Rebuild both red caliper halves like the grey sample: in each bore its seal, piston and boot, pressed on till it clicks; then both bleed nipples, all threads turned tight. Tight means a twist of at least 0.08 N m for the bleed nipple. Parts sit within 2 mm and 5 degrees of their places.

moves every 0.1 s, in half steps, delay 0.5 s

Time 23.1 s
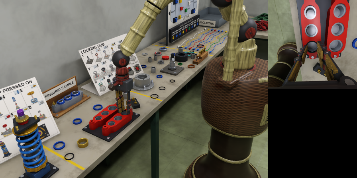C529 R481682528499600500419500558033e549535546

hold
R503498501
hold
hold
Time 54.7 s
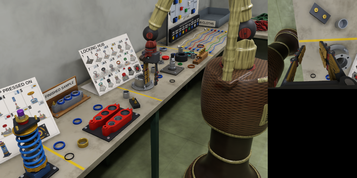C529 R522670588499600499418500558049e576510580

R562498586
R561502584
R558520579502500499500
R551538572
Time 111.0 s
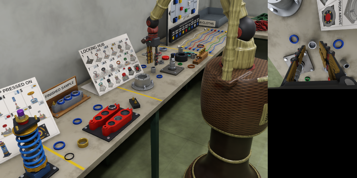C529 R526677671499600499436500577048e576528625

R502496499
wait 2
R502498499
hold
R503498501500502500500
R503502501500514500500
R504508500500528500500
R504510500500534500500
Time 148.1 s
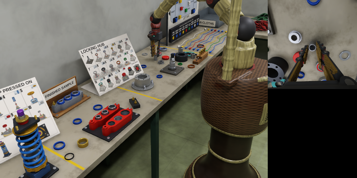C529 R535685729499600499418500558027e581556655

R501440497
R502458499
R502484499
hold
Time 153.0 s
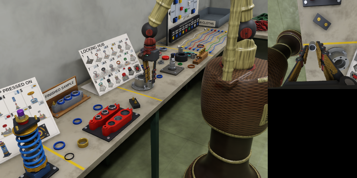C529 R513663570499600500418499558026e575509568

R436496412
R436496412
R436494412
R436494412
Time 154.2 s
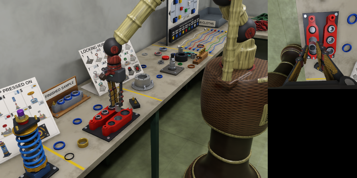C529 R470664512499600499418500558026e551532540

R503496501
hold
hold
hold
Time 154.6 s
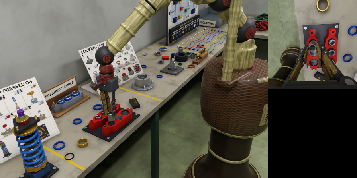C529 R465670506499600498418500558026e548538537

hold
R505496504
hold
hold
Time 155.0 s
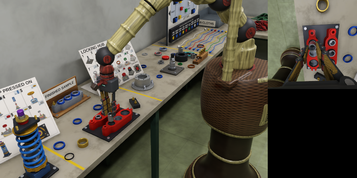C529 R465670506499600498418500558026e547538537

hold
R502506499
R504518500
R504520500
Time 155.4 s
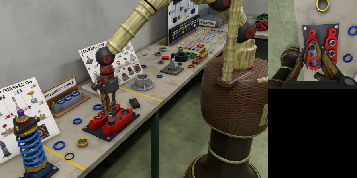C529 R466670506499600498418500558026e548538537

R503512501500498500500
R503506501501484502500
R503502501501470502500
R503500501500464500500
R503502501500464500500
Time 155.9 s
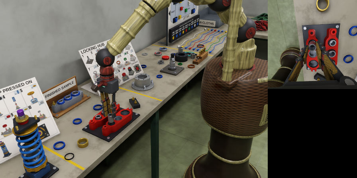C529 R466673506499600498418500558026e546540537

R503504501500464500500
R502504499500464500500
R503504501500462500500
R503504501500468500500
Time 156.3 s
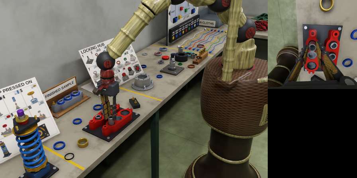C529 R466675506499600498411499545026e546541536

R503508501500494500500
R504510500501522502500
R504516500501536502500
R504518500500538500500
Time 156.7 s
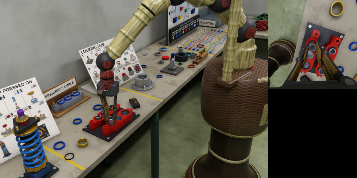C529 R465676506499600498402500519026e545543536

R503524501500540500500
R503524501500540500500
R503522501500538500500
R504520500500536500500
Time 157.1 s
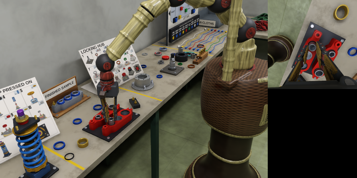C529 R465678506499600498402499520026e545544536

R506520501500524500500
hold
R504518502
hold
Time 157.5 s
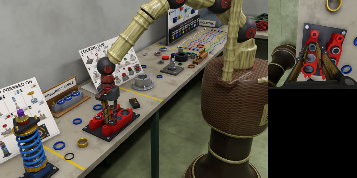C529 R465681506499600498411500546026e544546536

R504516502
R504506502
R504498502500502500514
R506494501
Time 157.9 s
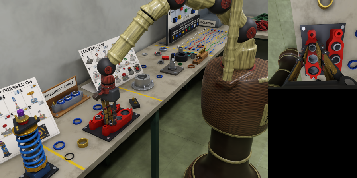C529 R465682506498600498418500557026e543547535

hold
hold
hold
R503494501
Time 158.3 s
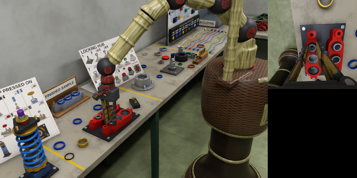C529 R465682506499600498418500557026e544546536

hold
hold
R503494501
R503480501
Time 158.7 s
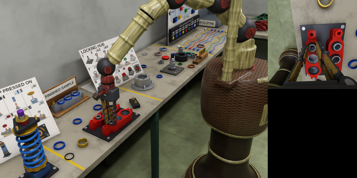C529 R466682506499600498418500558033e544545536

R503464501501500502515
R503444501501498502500
R507430503500496500500
R511416521500494500500
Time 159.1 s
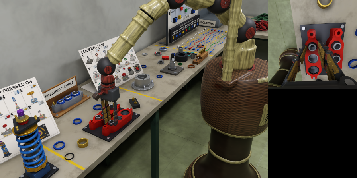C529 R466681506499600498418500558040e544545536

R519416547502492499500
R529436574501492497500
R536466593499492498500
R540488602500492500500
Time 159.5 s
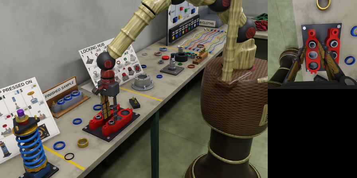C529 R466671506498600498418499557045e548538537

R540494602502492499500
R541496601502492499500
R540496602502494499500
R540496602502494499500
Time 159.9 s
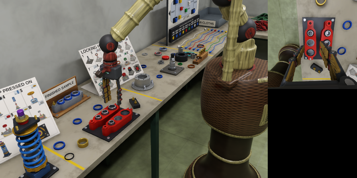C529 R471658521498600498414500552055e555526546

R540496602502492499500
R540496602502492499500
R541498601502492499500
R540498602502492499500
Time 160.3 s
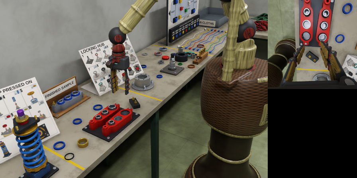C529 R479658544498600498412500547055e560519557

R540496602502492499500
R540496602503492501500
R541496601503492501500
R540496602502492499500
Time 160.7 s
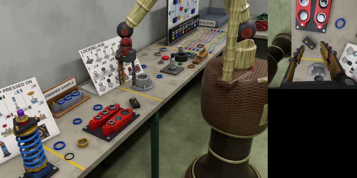C529 R488658566499600498409500541055e565515568

R540496602502492499500
R538498603502492499500
R540496602503492501500
R540496602503494501500
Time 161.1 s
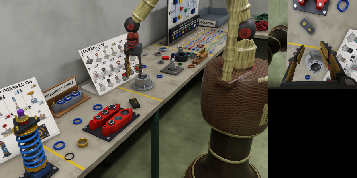C529 R496658589499600498407499536055e570513579

R540496602502494499500
R540498602502492499500
R538498603502492499500
R538496603503492501500
